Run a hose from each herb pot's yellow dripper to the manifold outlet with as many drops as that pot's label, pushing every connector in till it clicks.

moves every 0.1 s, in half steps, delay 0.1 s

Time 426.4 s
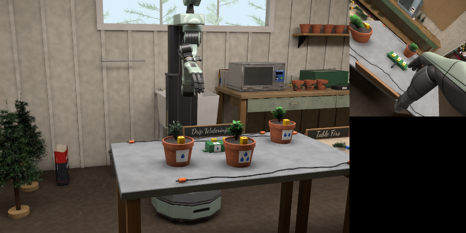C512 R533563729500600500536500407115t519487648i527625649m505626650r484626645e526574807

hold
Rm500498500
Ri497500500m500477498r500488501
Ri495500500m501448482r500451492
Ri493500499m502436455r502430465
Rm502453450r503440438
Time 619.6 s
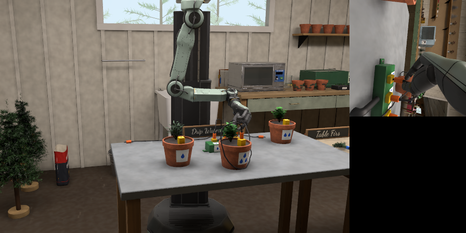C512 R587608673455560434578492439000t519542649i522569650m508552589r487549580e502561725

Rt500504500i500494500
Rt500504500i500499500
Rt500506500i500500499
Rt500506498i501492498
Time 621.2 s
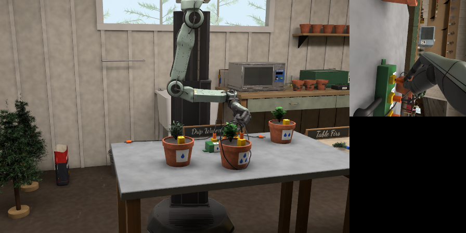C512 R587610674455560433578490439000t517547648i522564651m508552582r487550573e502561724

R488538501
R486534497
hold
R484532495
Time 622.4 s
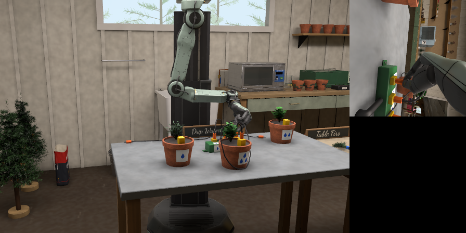C512 R587611674455560434578491439000t521548648i523563651m508552583r487550574e502561724

Rt498491500i497515501m500500506r500499505
Rt498491500i498513499r500500504
Rt499493501i498512498
Rt500498501i500503499
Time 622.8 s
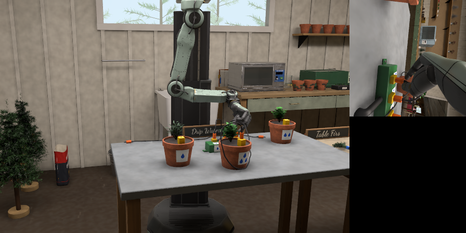C512 R586611673454560434578492438004t519539648i521574650m508552589r487548579e502561724

Ri500499500
Rt500501500
hold
R500500500
hold
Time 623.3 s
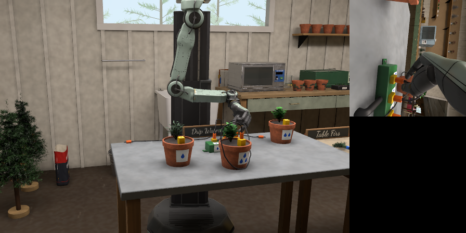C512 R586611673454560434578492438005t519538649i521574650m508552590r487549580e502561724

hold
R504498506t500496500i499504500
R509494513t500494500i499505500
R517490519
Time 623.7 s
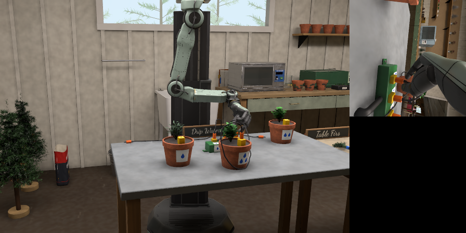C512 R587611674454560434578492438006t519538649i521575650m508552590r487549580e502561724

R520486524
R524480524500498498500
R526476522502496496500i500501500
R523474520508494497500
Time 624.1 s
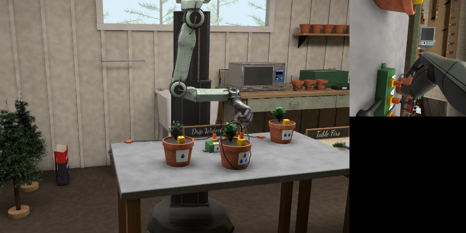C512 R591607678456560434579491439013t519533649i520579650m508552590r487549580e506562723

R521474518512490499500
R515482515518484505500
R507492515521480514500
R503496516521476518500
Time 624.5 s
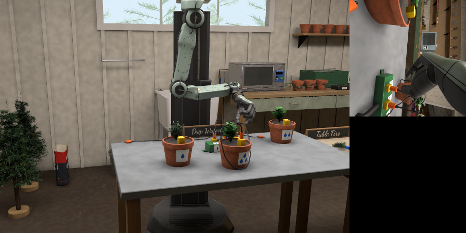C512 R596603683460566436583497445014t519533649i520579650m508552590r487549580e506562723

R505498518521474516500
R506498521521472514500
R510496521519470513500
R514492523517468511500
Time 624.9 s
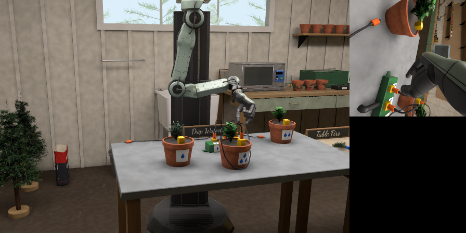C512 R597602687464571440592515463014t519533649i520579650m508552590r487549580e504561724

R518492525515468509500
R520492528514466507500
R524490528512466505500
R524490530512466503500
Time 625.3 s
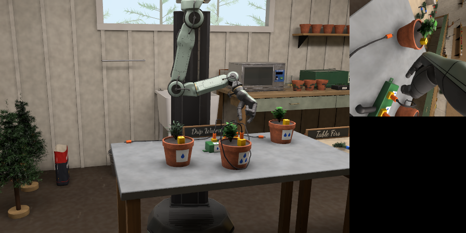C512 R601601693474576440596525490014t519533649i520579650m508552590r487549580e503561725

R526490532512464503500
R526492532510462501500
R526492534508464501500
R525496536506464500500
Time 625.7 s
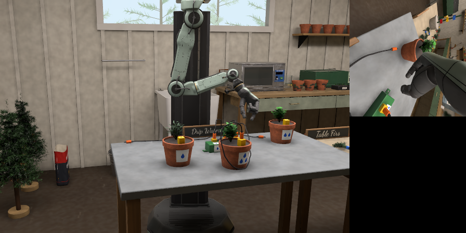C512 R608599700489580441594527519014t519533649i520579650m508552590r487549580e503561726

R525498536506462498500
R521502538506462498500
R517504537506464498500
R515508537506462498500
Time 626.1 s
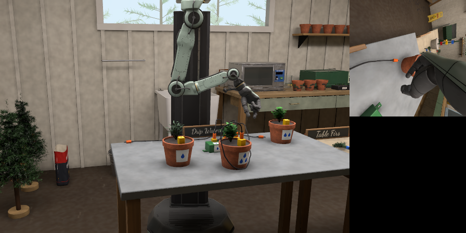C512 R614598708506582443585526545014t519533649i520579650m508552590r487549580e504561726

R513510539506462498500
R511514539506464496500
R509518537506464496500
R505520536506462494500
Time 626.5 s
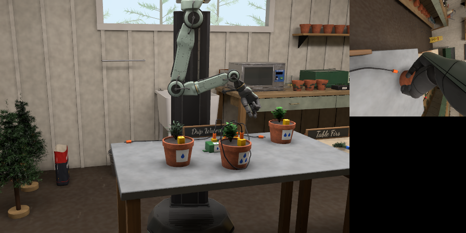C512 R617600717522584450569522569014t519533649i520579650m508552590r487549580e503561727

R501522534507462492500
R500524532507464490500
R500526528509466489500
R500526522509468485500
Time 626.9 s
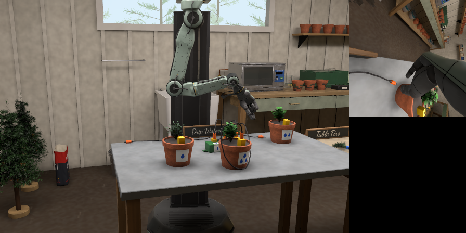C512 R619605725539584462548516586014t519533649i520579650m508552590r487549580e501561729

R503526514509472481500
R506522500510478475500
R509520487508486471500
R512518473506494470500
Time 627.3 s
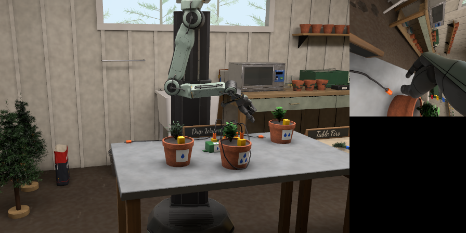C512 R620610729558579478530504595014t519533649i520579650m508552590r487549580e499560733

R513518465504498472500
R511522465504502478500
R506524472503506486500
R501520484501504492500
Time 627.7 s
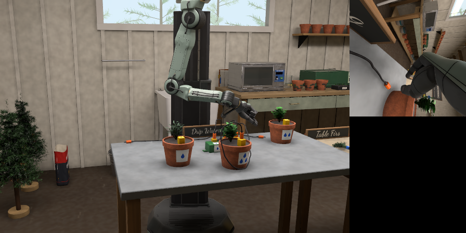C512 R624614722573566483528494596014t519533649i520579650m508552590r487549580e501560739

R498514494500502498500
R498508498
hold
R500502500
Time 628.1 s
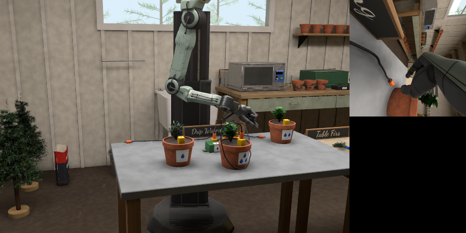C512 R624617720575564482530492595014t519533649i520579650m508552590r487549580e501560740

hold
hold
hold
R504512498500498500500
R510526497500494500500
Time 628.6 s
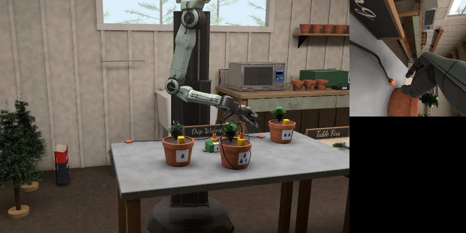C512 R624618720574564482530492595014t519533649i520579650m508552590r487549580e501560740

R516542495500492500500
R520554496500492500500
R516552495500494500500
R510542497
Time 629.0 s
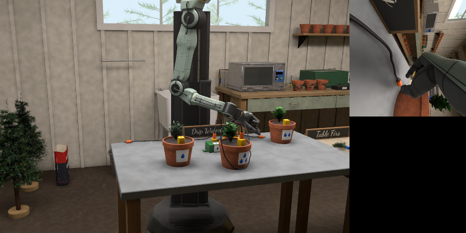C512 R628628719576564486525492597014t519533649i520579650m508552590r487549580e508562737

R504528498
R502516500
hold
hold
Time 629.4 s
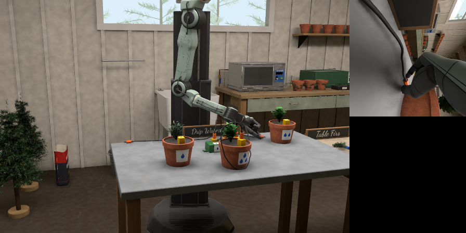C512 R629633719576564486524492597014t518533649i520579650m508552590r487549580e512563734

Rt503500500
hold
Rt503502500i500499500
R502502498t502505500i500496500
hold
Rt502505500i501496500
Rt502505500i501496500
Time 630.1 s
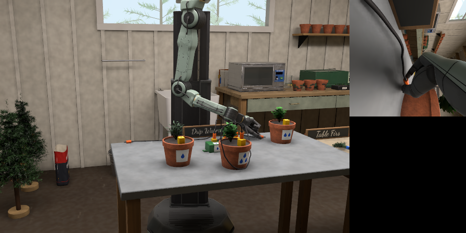C512 R629633719576564486524492597009t517536649i521576650m508552590r487549580e512563734

Ri500496500
Rt502505500i500496500
Rt502505500i499500500
Rt503508498i501493498m500500499r500500499
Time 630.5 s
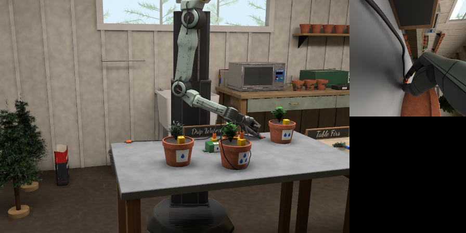C512 R629633719576564486524492597005t517538649i521573650m508552590r487549580e512563734

Rt504516494i503484494m500500496r500500496
R502500500t505525491i505475490
Rt505526490i505474489m500500496r500500496
R500500500i504474489m500500496r500500497
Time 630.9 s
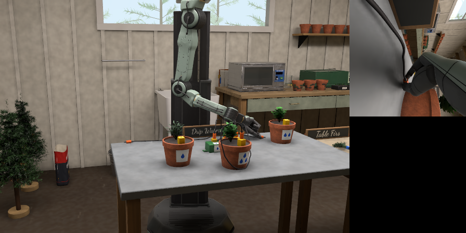C512 R629633719576564486524492597002t518541648i522572650m508552586r487549576e512563734

R496502500m500500496r500500497
R496502502500498502500m500500496r500500497
R498498502t507524491m500500496r500501497
R498488500
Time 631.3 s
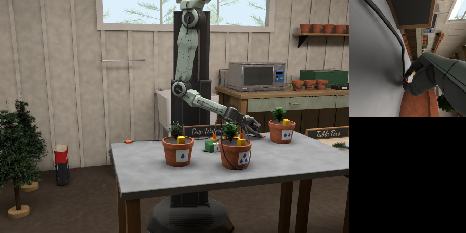C512 R629632719576564487524492597000t516543648i526571650m508552582r487549573e512563734

R498480500t508521492i500476490m500500497r500501497
R496474498502502502500t507514496i498483494m500500497r500501497
R494470498506504504500t507509498i497488496m500501497
R492458495511508509500r500501498
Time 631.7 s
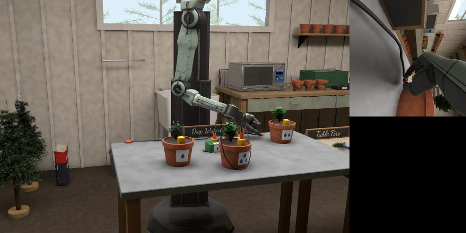C512 R629628719575565487524492597001t517542648i525572650m508553577r487550569e511563735

R492446493515510515500t505511497m500501499r500501499
R493440489519514519500t502514496
R493438487522516522500t501517495i502485495
R495438486524516522500t501520493i503482493
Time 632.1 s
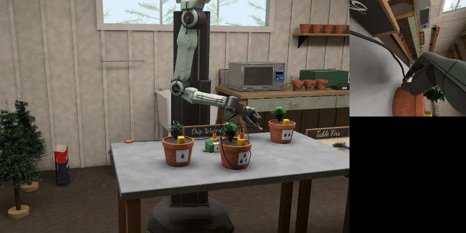C512 R627618717567574489533484593003t522540649i521571650m508554576r487551567e509562737

R497440482524516522500t501522492i503480492
R500442478522516522500t502524491i504477491
R502444476524516524500t502527490i504475490
R504446472524516524500
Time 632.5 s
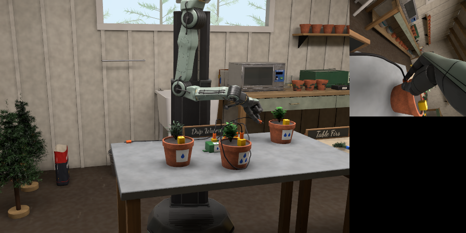C512 R625605714552585496547475585002t520541649i521571650m508554575r487551567e513563735

R506446468524518524500
R509448467524518524500
R511450465524516522500t501520493i503481493
R515454463522516522500t501517494i503484494
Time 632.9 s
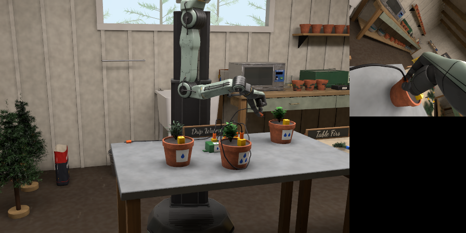C512 R625593707536593507562470572002t520541649i521571650m508554575r487551567e522564730

R519456459522516524500t500511496i502489496
R525462456524516524500
R530466454524516524500i502489497
R533472456524516524500t502513497
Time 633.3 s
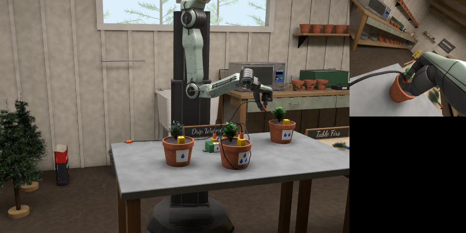C512 R629584699522596520576470558003t518540648i521571649m508554575r487551567e535564719

R537476457522518522500
R541484457522518522500
R545490459522516522500
R551498464522516522500
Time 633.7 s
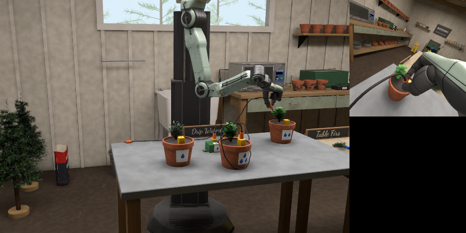C512 R636579690508593536587476543003t518540649i522571650m508554575r487551567e547561708

R555506468522518524500t502515495i502486495
R556514474522518524500t502518494i502483494
R556518480522518522500t503520493i503480493
R553522486521516520500t504523492i504478492
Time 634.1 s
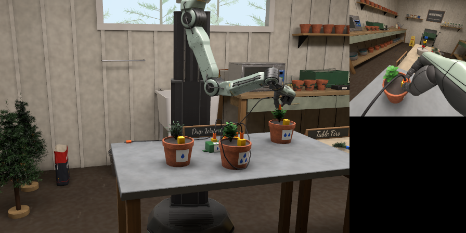C512 R648579684497585552595486528003t518540648i522571650m508554575r487551567e559555697

R553524490519516517500t505525490i505476490
R548524496515512513500t505527490i504475489
R540522499509508509500
R528516500504506504500t508525491i499475489
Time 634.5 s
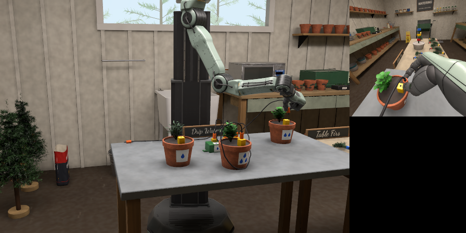C512 R659584682492575565599497517001t515542648i527570650m508554575r487551567e569549691

R516510501
R506504500t511522492i498478490
Rt510514496i495485494
R500500500t511510497i495489496
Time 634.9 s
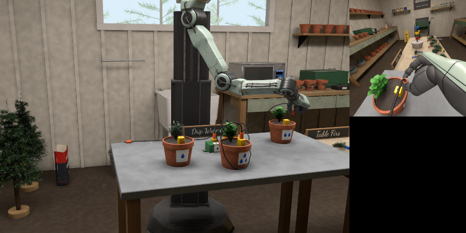C512 R663586682492574567599498514000t514543648i528570650m508554575r487551567e572547690

Ri499490497
Ri501491497
Rt502513496
R500500500
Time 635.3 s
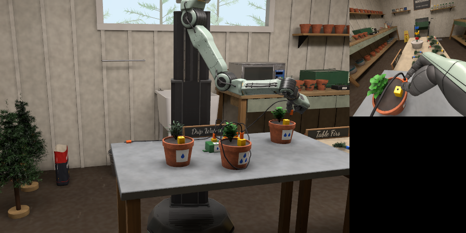C512 R663586682492574567599498514003t522540649i521571650m508554575r487551567e572548690

hold
Rt500512497i502489497
hold
hold
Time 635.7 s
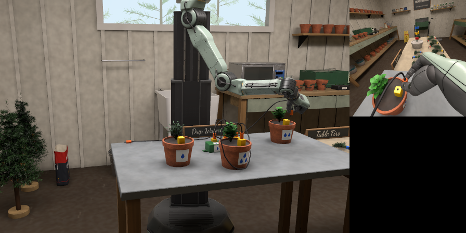C512 R663587682492574567599498514003t522540648i521572650m508554575r487551567e572548690

R498500506500500498500t501515495i502486495
R493504516498500494500t502520493i503481493
R488508527499498488500
R483512535499498486500t501521493i503480493
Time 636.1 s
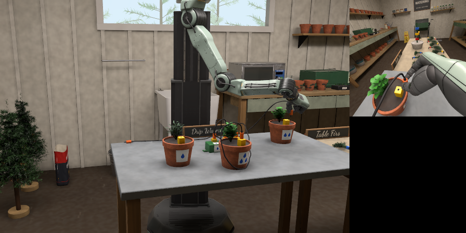C512 R663587683494575566599496514003t520540649i522571650m508554575r487551567e570549692

R485512533499500488500
R490512527501500490500
R495508518t503521493
R497506508500500498500
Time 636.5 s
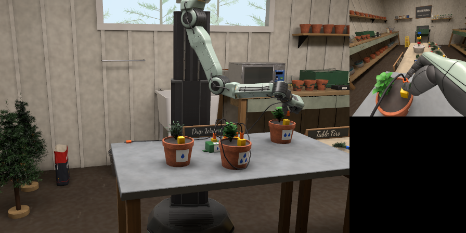C512 R660589690500576566598487515002t519541648i521571650m508554575r487551567e564554697

R500502502
hold
hold
hold
hold
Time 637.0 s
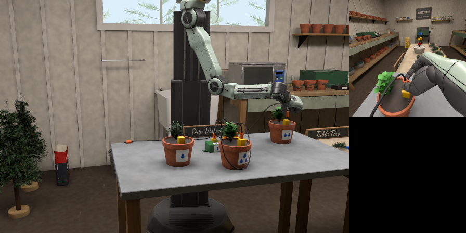C512 R660590692501575566598486515002t519541648i521571650m508554575r487551567e563554698

R500500502497500508500
R502500504495502514500
R502500502497500510500
R500504502
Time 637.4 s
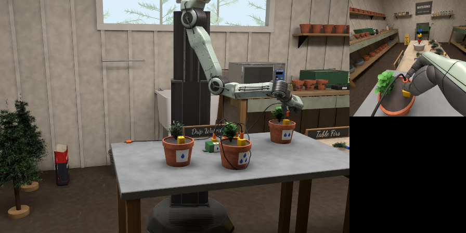C512 R660590692497577564599492514002t519541648i521571650m508554575r487551567e564554699

R500506500
R500508500
R500506500t502521493i504479492
R500506500
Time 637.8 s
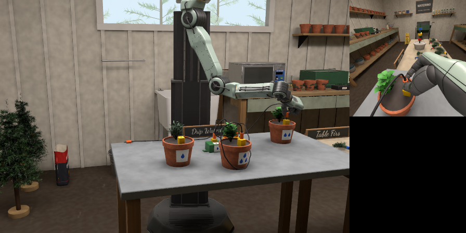C512 R660592692496576564599493515002t519541648i521571650m508554575r487551567e564554698

R500506500
R498508500t502523492i503477491
R500508500t503528489i504473488
Rt504532487i505469486
